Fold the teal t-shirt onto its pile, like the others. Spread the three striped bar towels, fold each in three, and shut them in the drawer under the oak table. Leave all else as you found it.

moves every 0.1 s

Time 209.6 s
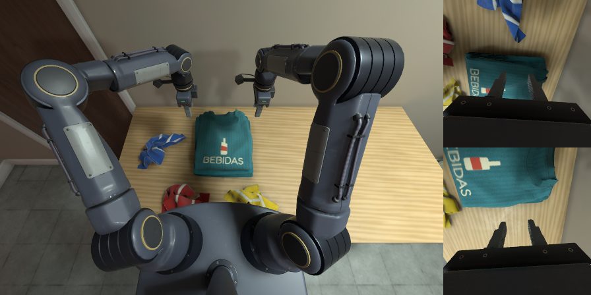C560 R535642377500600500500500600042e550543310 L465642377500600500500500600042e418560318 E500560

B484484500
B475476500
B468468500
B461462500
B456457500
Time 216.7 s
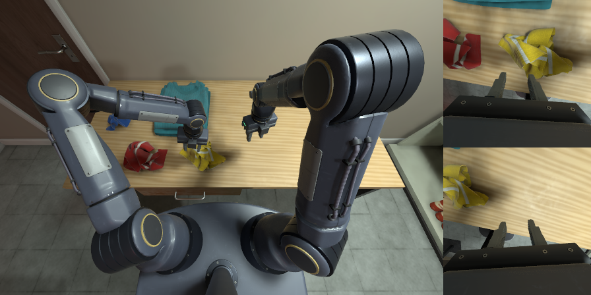C560 R533650348500600500594500535042e538534295 L468666344482598500598518500042e414568321 E500560

R524506494500487500500 L504526495500500506500
R518505495500490500500 L502521496500500505500
R512503496500493500500 L501514497500500504500
R507501498500496500500 L501507498
R503500499
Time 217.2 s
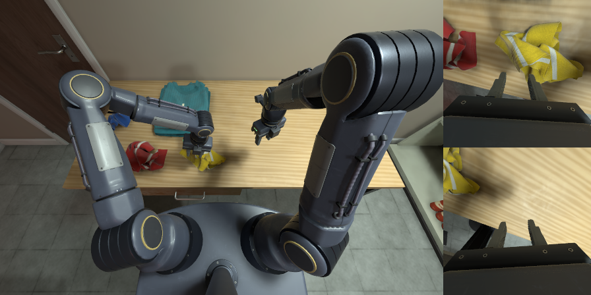C560 R540652347500600500588500548042e545534296 L468675342475597500597525500042e421573327 E500560

hold
hold
hold
L499502499
L498506499
L497512499
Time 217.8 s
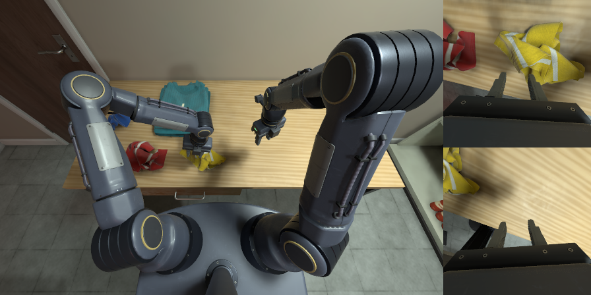C560 R540652347500600500588500548042e545534296 L468677343475597500597525500042e421574328 E500560

L496515499
L496517499
L495519499e498514505
L495518499e498515505
L496516499
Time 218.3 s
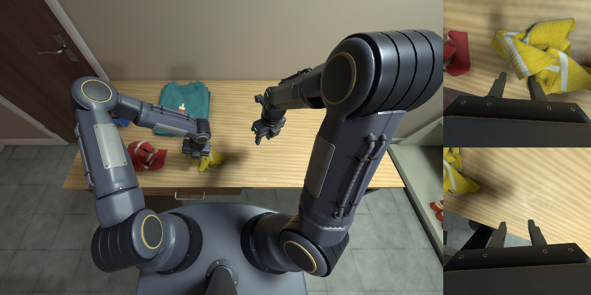C560 R540652347500600500588500548042e545534296 L466686342475597500597525500042e420580330 E500560

L497513499
L497509499
L499504499
hold
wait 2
L500499499500500500492
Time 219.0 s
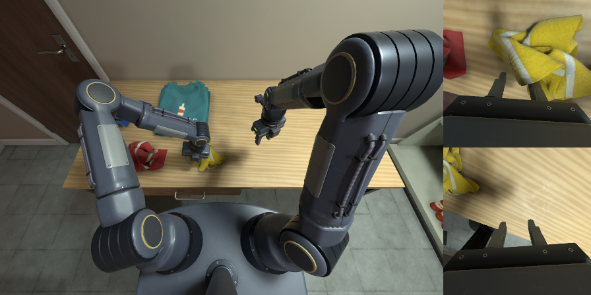C560 R540652347500600500588500548042e545534296 L465689342475597500597525500042e420582331 E500560

hold
hold
hold
hold
hold
L501500499500500500493
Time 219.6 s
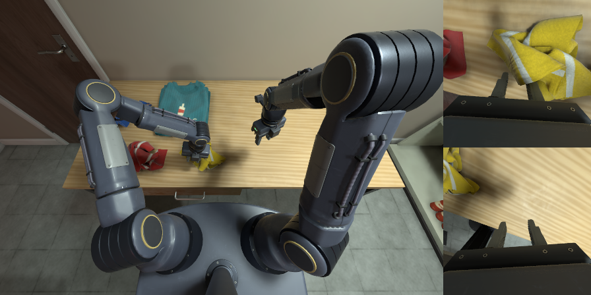C560 R540652347500600500588500548042e545534296 L465689342475597500597525500034e420582331 E500560

L502500499
L503500499501500500493
L504500499
L504500499500500500492
L504500500
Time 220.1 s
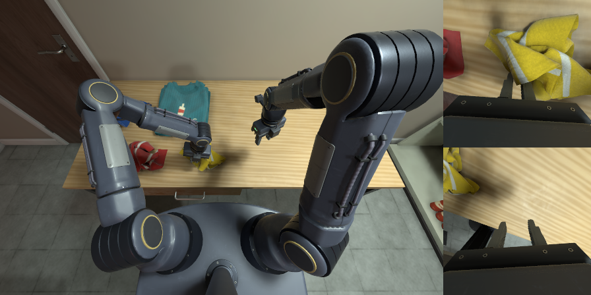C560 R540652347500600500588500548042e545534296 L466689342475597500597525500013e422583332 E500560

L503500500500500500494
L504501499500500500494
L504501499500500500495
L504500499
L503500499
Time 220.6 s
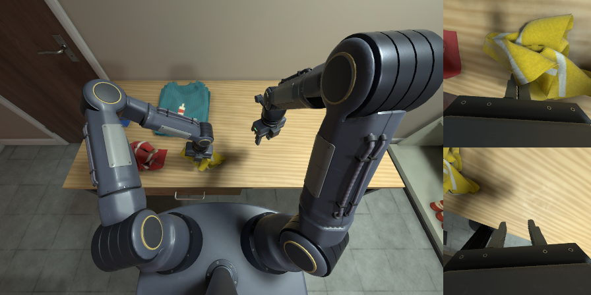C560 R540652347500600500588500548042e545534296 L468690342475597500597525500002e423583333 E500560

L503500499
L502500499
hold
hold
hold
R502498499501498501500 L501493499
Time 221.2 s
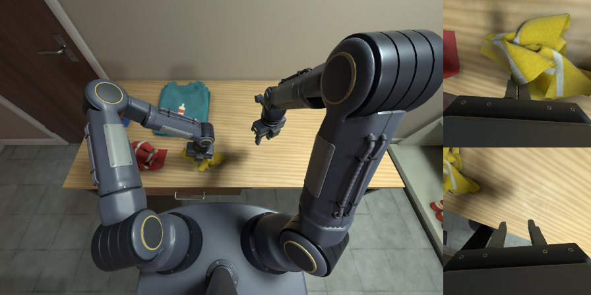C560 R540652347500600500588500548042e545534296 L469690342475597500597525500002e424584333 E500560

R504497500501496503503 L502486499
R507496500502493506500 L503476499500500499500e493486493
R509496501502491507504 L503470499e492484491
R511495501502489508500 L504465499500500499500
R512494502502487509500 L506462500500500499500
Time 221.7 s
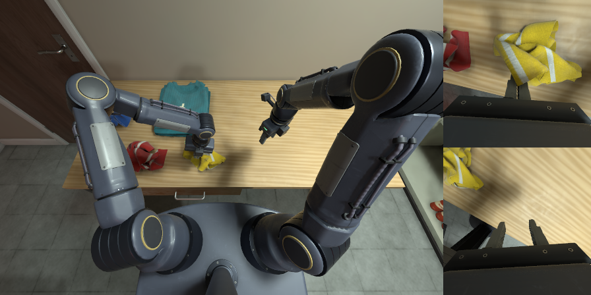C560 R544650348489599502579508561046e555533295 L471676342477597500597523500002e421576329 E500560

R512493502502487509500 L507460500500500498500
R511493502502487510504 L507459500e495479487
R510494501502488510500 L507461500500500498500e496482488
R510494502502488509500 L508462501500500498500e498484489
R510494502503489509500 L509461502501500497500
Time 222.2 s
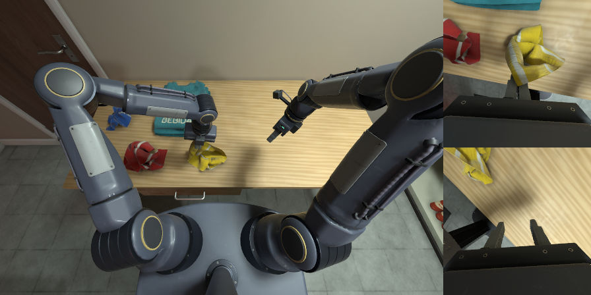C560 R550647349472596501561517577050e568535294 L475656343480598500598520500002e419565322 E500560

R509494502504490509503 L510462502503500497500
R509494502504491509500 L512462503504501496500
R510493503504492509500 L513462503504501496500e498485487
R510493504504492509500 L514462504505500495500e499487488
R510493504505492509503 L515462504505500495500e500487489
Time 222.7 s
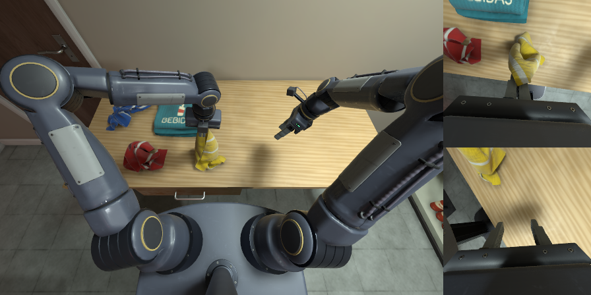C560 R555644352456590502545520587056e576537293 L481636345488599508599512501002e418556315 E500560

R508494503505492509500 L516462504505500495500e503488490
R508494503505492509500 L517462504504501495500
R507494503504492509500 L518462505504501496500
R507493503504492509503 L517463505505500496500
R506493503504492509500 L518462505505500495500
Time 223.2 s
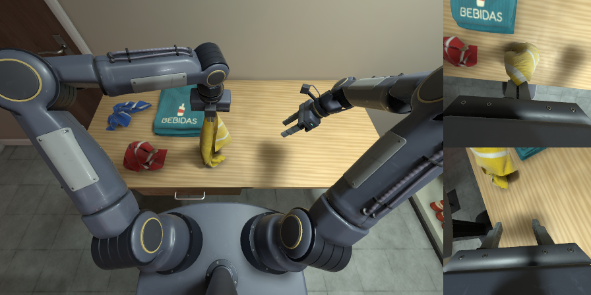C560 R559641354442581501529519594059e582541294 L490617348495599516600505501002e421549310 E500560

R504494502505492509500 L517463504505500495500e505493495
R502494502505493509500 L516463505505501497500e508495498
R501493503505495509500 L515464505505500498500e511494498
R501493503505496509500 L516463505506500499500e514493498
R501493503505496509500 L516462505506500499500e515493498
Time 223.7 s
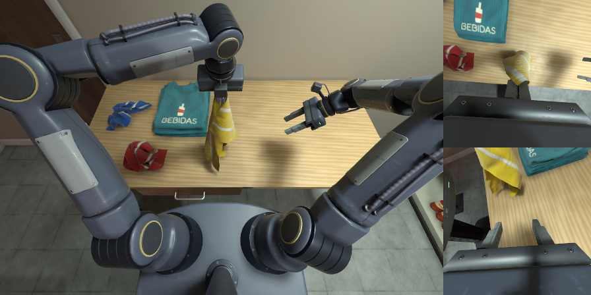C560 R560638355429571501516514598059e587545296 L499598351500597525600500500002e425545308 E500560

R500493502505496509500 L516462506506500500500e517494499
R500493503505496509500 L515463507506500500500e518495500
R499494503505496509500 L515464507506500500500e519496501
R499494504505496509500 L515462508507500500500e521496501
R499493503505496510500 L515463508507500500500
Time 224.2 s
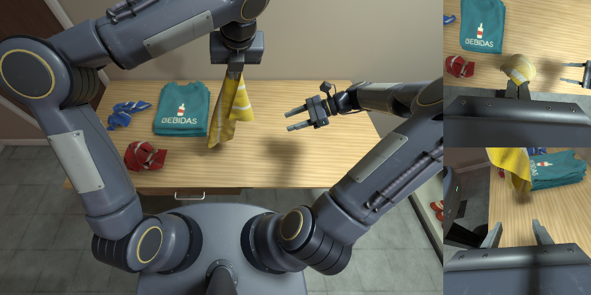C560 R560635358419558501507507600059e592549299 L507579355500594535600500500002e435543307 E500560

R499493503505496510500 L515464508506500500500
R499493503505497509500 L515466507506500500500
R498494503504497507500 L513470506505500500500
R497495501503497506500 L510475505505500500500
R497497500502498504500 L506482503
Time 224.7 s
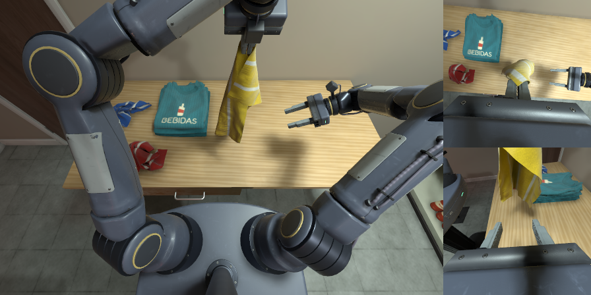C560 R560633359411546500500501600059e596554301 L514564359499590543600501500002e447541307 E500560

R498497500 L503490501502500499500
R499498500501500501500
hold
hold
L499500499
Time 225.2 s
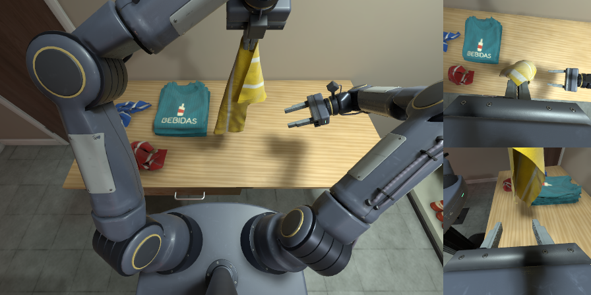C560 R560632360411545500500500600059e596555301 L515562359500590543600500500002e448540306 E500560

hold
R498499499 L498500499
R497499499
hold
hold
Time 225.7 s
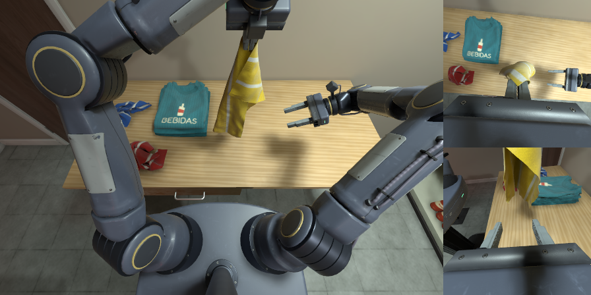C560 R559632360411545500500500600059e596555301 L514562360500590543600500500002e448541306 E500560

hold
hold
hold
hold
hold
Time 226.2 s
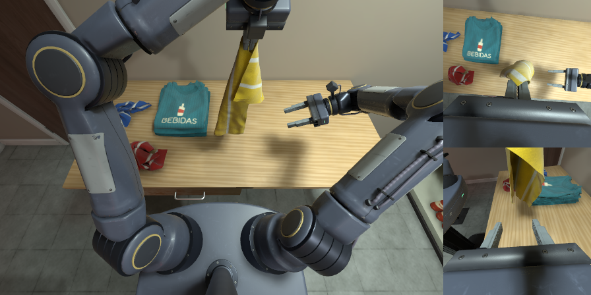C560 R559632360411545500500500600059e596555301 L514562360500590543600500500002e448541306 E500560

hold
hold
hold
hold
hold
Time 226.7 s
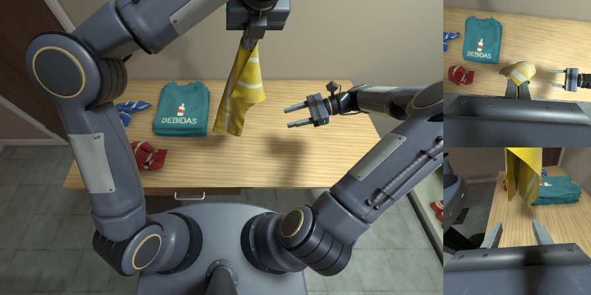C560 R559632360411545500500500600059e596555301 L514562360500590543600500500002e448541306 E500560

hold
hold
hold
hold
hold
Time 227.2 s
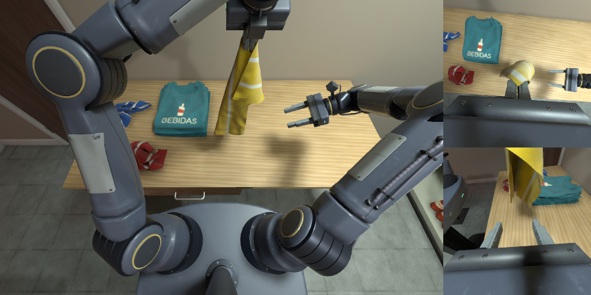C560 R559632360411545500500500600059e596555301 L514562360500590543600500500002e448541306 E500560

hold
hold
hold
hold
hold
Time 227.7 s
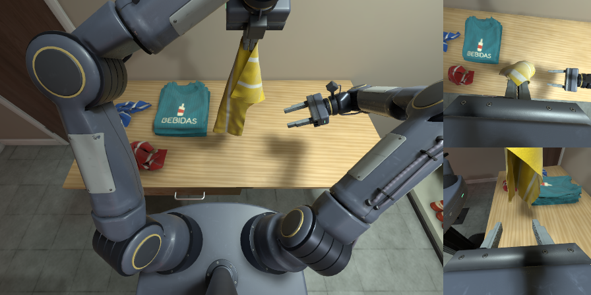C560 R559632360411545500500500600059e596555301 L514562360500590543600500500002e448541306 E500560

hold
hold
hold
hold
hold
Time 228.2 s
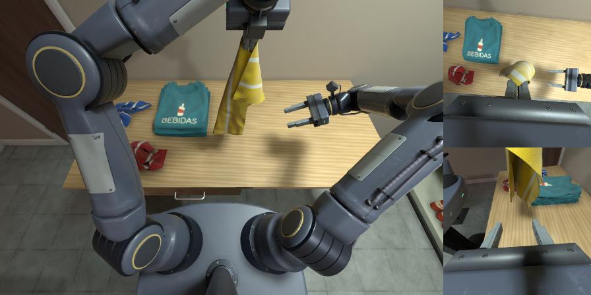C560 R559632360411545500500500600059e596555301 L514562360500590543600500500002e448541306 E500560

hold
hold
hold
hold
hold
